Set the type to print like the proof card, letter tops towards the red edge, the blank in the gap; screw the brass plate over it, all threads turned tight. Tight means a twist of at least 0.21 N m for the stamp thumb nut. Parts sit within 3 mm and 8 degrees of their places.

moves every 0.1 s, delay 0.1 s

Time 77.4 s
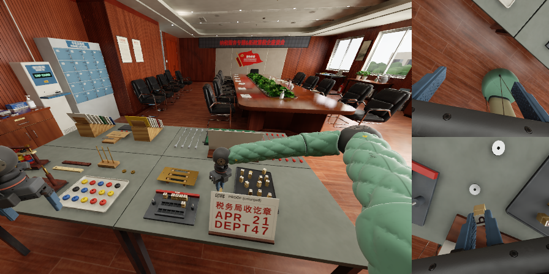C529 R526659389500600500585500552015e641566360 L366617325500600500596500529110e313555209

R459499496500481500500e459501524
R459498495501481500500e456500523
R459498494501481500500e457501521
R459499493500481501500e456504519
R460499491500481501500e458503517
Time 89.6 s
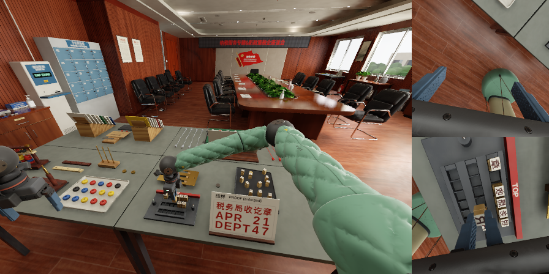C529 R465665379500600500513500599015e585570382 L367617325500600500596500529110e314555210

R501510500
R501522501
R502524500e492515500
R502519499e493511500
R501512500501500501500e493509500
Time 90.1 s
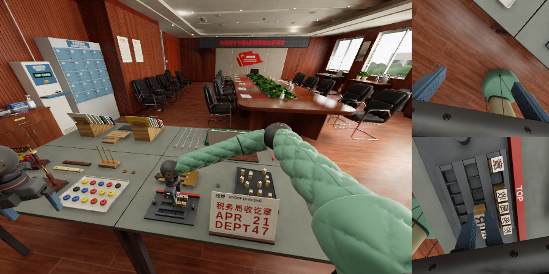C529 R465671379500600499513500599015e584573382 L367617325500600500596500529110e314555210

R501509499
R501507499
R501504499500500500510
R501501500500500500509
hold
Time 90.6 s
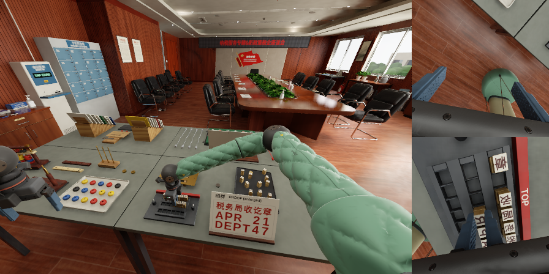C529 R465677379500600500513500599015e583576381 L367617325500600500596500529110e314555210

hold
R501497499
R501491499
R502484499
R502476499
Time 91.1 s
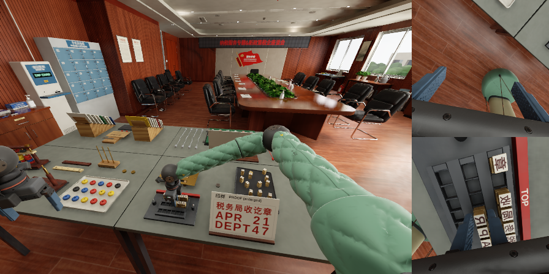C529 R465676379500600500513500599024e584575381 L367617325500600500596500529110e314555209

R504472500
R516477504500501500500
R533486508500502500500e525491496
R547494512500504500500e537492493
R553495514500504500500
